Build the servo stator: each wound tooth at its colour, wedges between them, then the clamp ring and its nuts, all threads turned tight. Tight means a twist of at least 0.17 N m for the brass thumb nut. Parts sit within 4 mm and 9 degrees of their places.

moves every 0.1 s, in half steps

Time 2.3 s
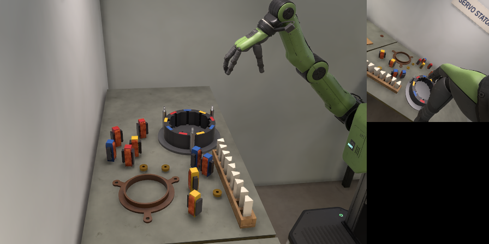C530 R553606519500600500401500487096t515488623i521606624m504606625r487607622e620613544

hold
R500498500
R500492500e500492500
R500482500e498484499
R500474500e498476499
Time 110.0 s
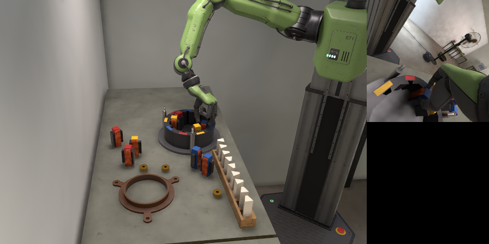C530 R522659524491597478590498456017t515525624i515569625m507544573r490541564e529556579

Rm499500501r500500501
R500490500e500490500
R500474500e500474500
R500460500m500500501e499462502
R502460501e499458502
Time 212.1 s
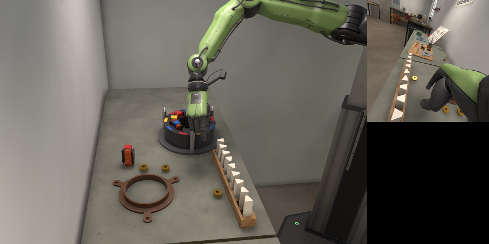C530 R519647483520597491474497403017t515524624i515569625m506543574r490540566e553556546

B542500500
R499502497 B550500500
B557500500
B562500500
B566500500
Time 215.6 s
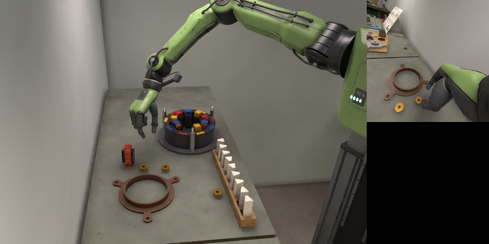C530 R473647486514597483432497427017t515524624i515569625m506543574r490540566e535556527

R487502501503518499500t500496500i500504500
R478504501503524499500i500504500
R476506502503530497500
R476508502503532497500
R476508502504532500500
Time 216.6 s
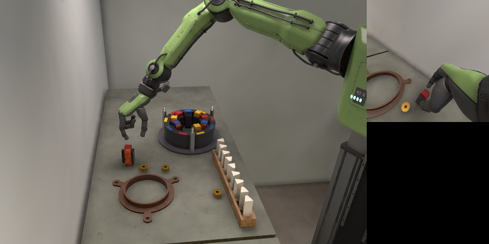C530 R461651486508598481404502472023t515520624i515573626m506543574r490540566e529552519

R476508495499532502500
R482508496497534503500
R488510498495532502500
R493508502496524500500
R497508501496516500500
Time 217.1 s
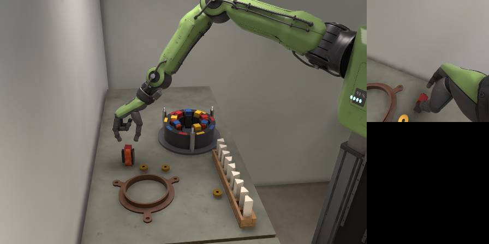C530 R456653486500597477400500499023t515520624i515573626m506543574r490540566e526552513

hold
hold
hold
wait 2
R500504500
R500518500e499516497
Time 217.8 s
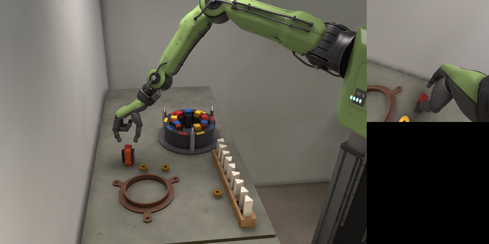C530 R456654486499597476400500503023t515520624i515573626m506543574r490540566e525552513

R500532500e500532500
R500540500e500540500
R498532499e500532500
R500516500
hold
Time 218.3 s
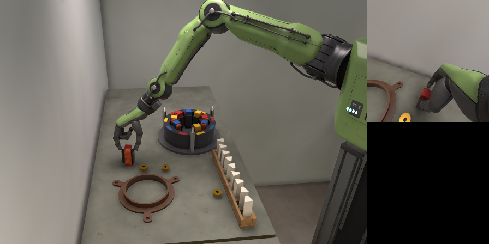C530 R456662486499597476400500503023t515520624i515573626m506543574r490540566e526560513

hold
hold
hold
Rt500505500i500496500
Rt500506500i500495500
Rt500506500i500495500
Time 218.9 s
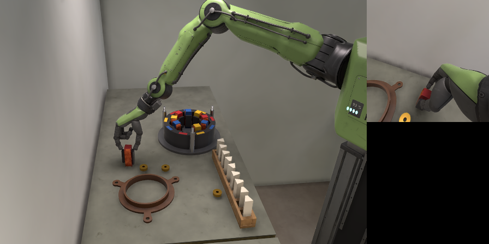C530 R456662486499597476400500503020t515522624i515572626m506543574r490540566e526560513

Rt500505500i500494500
Rt500504500i500495500
Rt500504500i500494500
Rt500504500i500494500
Rt500504500i500499500
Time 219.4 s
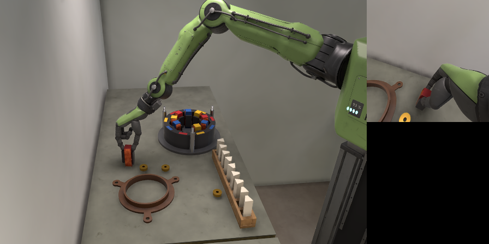C530 R456662486499597476400500503009t515529625i515565626m506543574r490540566e526560513

Rt500506499i501492498
Rt502521492i504477491m500500498r500500497
Rt504535484i507464482m500500497
Rt505539480i508461478m500500497r500500497
Rt506539480i508461478m500500497r500500497
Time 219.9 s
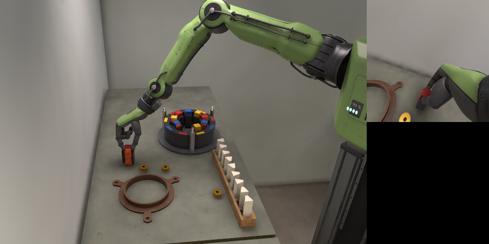C530 R456662486499597476400500502006t515532624i516562625m506543572r490540564e526560513

Rt505539480m500500497r500500497
Rm500500497r500500497
Rm500500497r500500497
hold
Rm500500497r500501497
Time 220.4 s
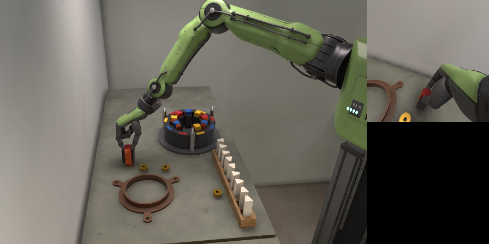C530 R456662486499597476400500503005t515533624i515562625m506544568r490540559e526560513

R500492500e499492497
R500476500m500500497e499476497
R500458500t506538480m500500497r500501499e500462500
R501444498e504454506
R503438499e507452511
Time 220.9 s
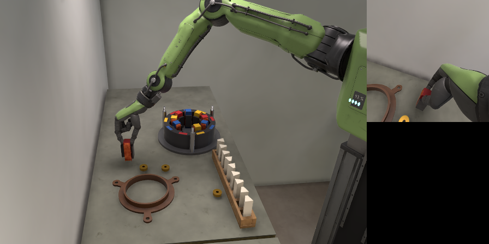C530 R455656486499597475400500502005t515533624i515563625m506544564r490542557e526553514

R503444499m500501499r499501499e504454506
R502450501e501454503
R502452501e500456500
R501458498e496456494
R503472499e493466489
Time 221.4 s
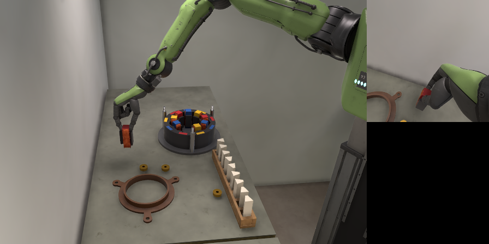C530 R456641486499597475400500502006t515533624i515563625m506545562r489543556e526540514

Re496486492
hold
hold
hold
hold
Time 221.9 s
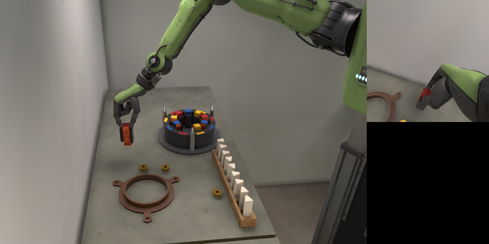C530 R456640486499597476400500503006t515533624i515563625m506545562r489543556e526539513

B496500500
B485500500
B469500500
B457500500
B454500500
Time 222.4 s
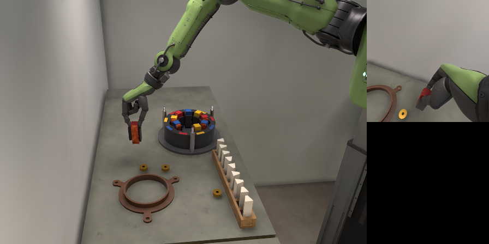C530 R462641490500597476400500502006t515533624i515563625m506545562r489543556e535539519

B460500500
R497500497 B476500500
hold
hold
hold
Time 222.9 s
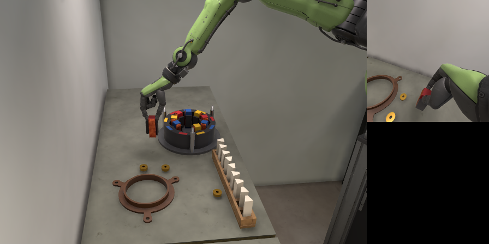C530 R475640497499597476400500503006t515533624i515563625m506545562r489543556e545539525

hold
hold
hold
hold
hold
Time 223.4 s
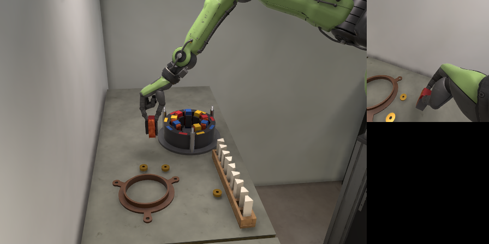C530 R475640498499597476400500503006t515533624i515563625m506545562r489543556e545539525

hold
hold
R508494512501492498500
R513494524500482494500
R517494534500474494500
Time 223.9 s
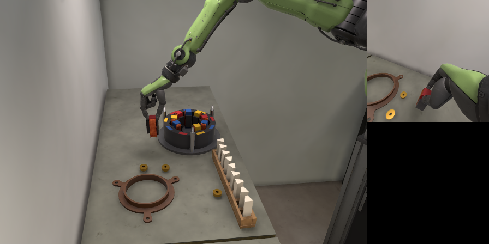C530 R476640499501597476400501498006t515533624i515563625m506545562r489543556e546539528

R520494537500468494500
R526494533498466493500
R528492523498466493500
R527492514500466494500
R528492506500464494500
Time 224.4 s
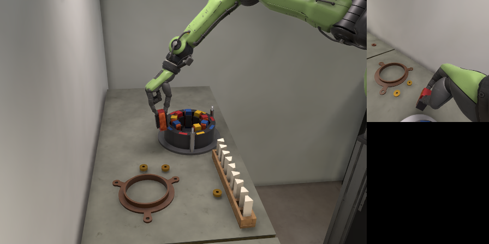C530 R482639507514596477405507469006t515533624i515563625m506545562r489543556e551543536

R531496503500464494500
R532498501500466496500
R532496501499466497500
R532496501496464499500
R532496505495464502500
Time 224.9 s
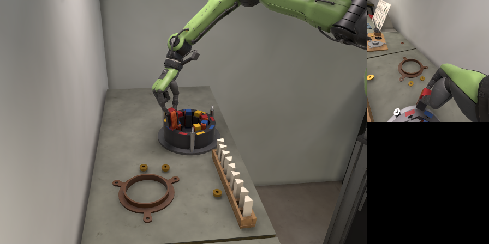C530 R492638508525595484423510437006t515533624i515563625m506545562r489543556e552544537

R531496509494466504500
R532494512493466506500
R531494514495466507500
R529494515495468509500
R526494516495466509500
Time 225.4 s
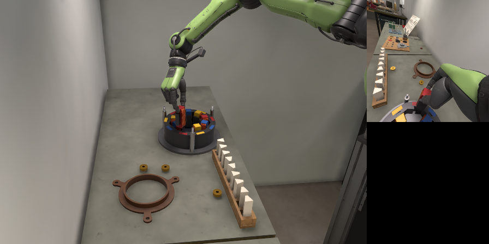C530 R499638511524596486444502417006t515533624i515563625m506545562r489543556e555546540

R523494517495466507500
R519494518498468506500
R514494514500474504500
R507494509501482503500
R505496504500492500500
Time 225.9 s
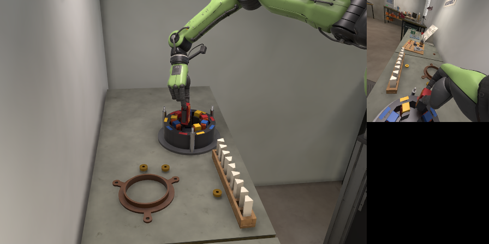C530 R504637516522597490468497405006t515533624i515563625m506545562r489543556e554547540

hold
hold
hold
hold
R498502499e499506497
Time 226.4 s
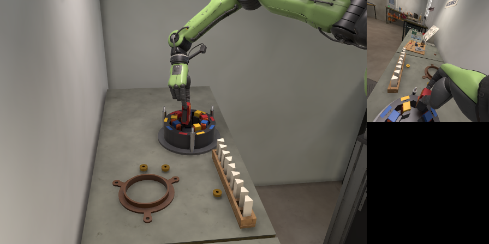C530 R504637516522597490470497405006t515533624i515563625m506545562r489543556e554547540

R500514500e499518497
R500526500e499530497
R500530500e499532497
R498520499e499524497
hold
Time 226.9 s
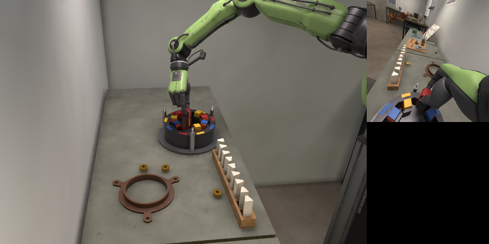C530 R504642516522597490470497405006t515533624i515563625m506545562r489543556e554553540

hold
hold
hold
hold
hold
R501500498
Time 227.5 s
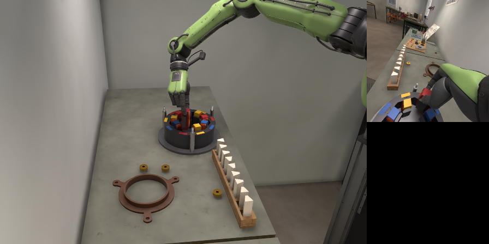C530 R504643516522597490470497405006t515533624i515563625m506545562r489543556e554553540

R501502498
hold
R500504500500498500500e499508497
R500506500e498510499
R500506500e500510500
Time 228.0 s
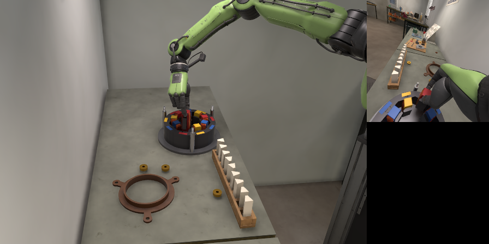C530 R504644516522597491471497404006t515533624i515563625m506545562r489543556e554555540

R498504499e500508500
R501506498e500510500
R501506498e500510500
R501508498e500510500
R500508500e500510500
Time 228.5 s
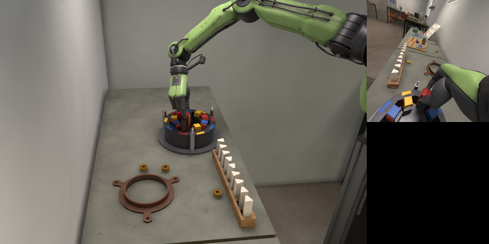C530 R504647516522597491471497404006t515533624i515563625m506545562r489543556e554557540

R500506500e500510500
R500506500e500508500
R501506498e500508500
R501504498e500506500
R500502500e500506500
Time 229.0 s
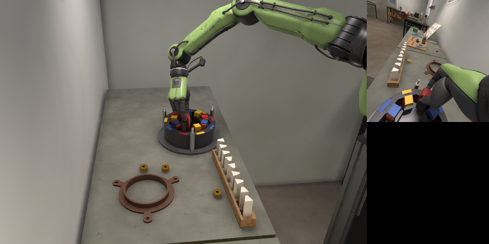C530 R504649516522597491471497404006t515533624i515563625m506545562r489543556e554559540

R500502500
hold
hold
hold
R500504500e500506500
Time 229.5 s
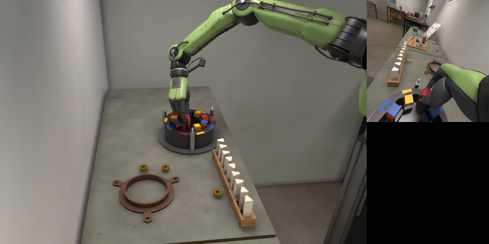C530 R504649516522597491471497404006t515533624i515563625m506545562r489543556e554560540

R500516500e500520500
R500532500e500534500
R498540499e500542500
R498538499e500542500
R499526497e500530500
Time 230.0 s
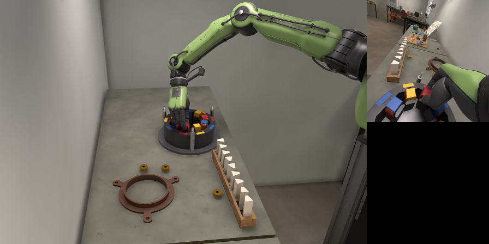C530 R504658516522597491471497404006t515533624i515563625m506545562r489543556e554568540

R501510498
hold
hold
hold
Rt506534485i508463481
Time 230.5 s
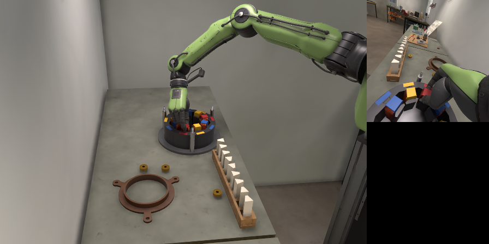C530 R504659516522597491471497404006t515533624i515563625m506545562r489543556e554570540

Rt502517495i503482494
Rt500499500i500501500
Rt500499500i500502500
Rt500498500i500503500
Rt500497500i500503500
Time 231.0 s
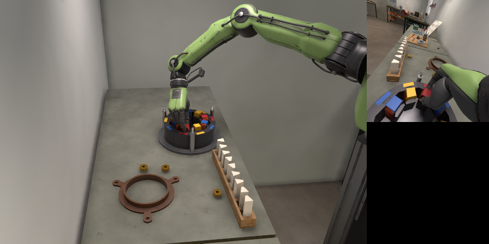C530 R504659516522597491471497404010t515530624i515566626m506545562r489543556e554570540

Rt500493500i500505500m500500502r500499503
Rt500495500m500498507r501498506
Ri500501500m500499509r501498508
Rm500499508
Rm500500502r500499504
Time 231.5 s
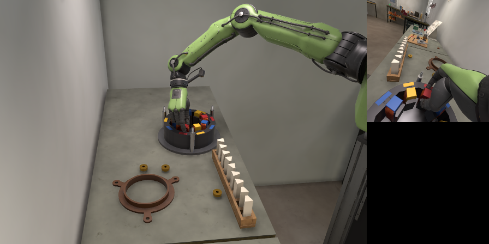C530 R504659516522597491471497404017t515525624i515569626m506543571r490541564e554570540

Rm500500502r500500503
Rm500500502
Rr500500501
hold
Rm500501501
R500494500e500494500
R500480500e500480500
R501462498e500466500
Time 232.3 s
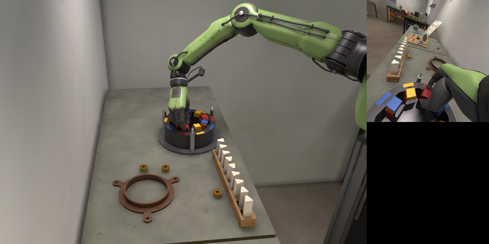C530 R504658516522597491471497404017t515524624i515569626m507544574r490540566e554568540

R503450499e500456500
R503444499e500454500
R502448501e500454500
R502458501e500456500
R503472499e502464501
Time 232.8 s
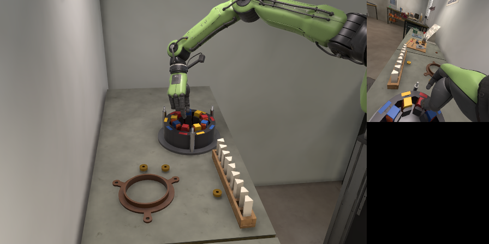C530 R504644516522597490471497404017t515524624i515569626m507544574r490540566e554556540

R503490499
hold
hold
hold
hold
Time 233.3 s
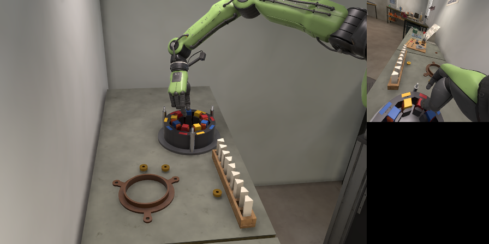C530 R504643516522597491471497404017t515524624i515569626m507544574r490540566e554554540

B500500503
B500500515
B500500532
R498498495 B500500541
B500500535
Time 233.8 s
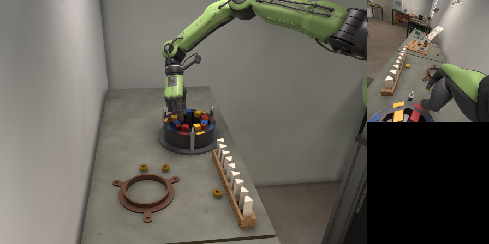C530 R500643505522597492478497402017t515524624i515569626m507544574r490540566e548554532

B500500518
R502500505 B494500504
B487500498
B484500498
B491500498
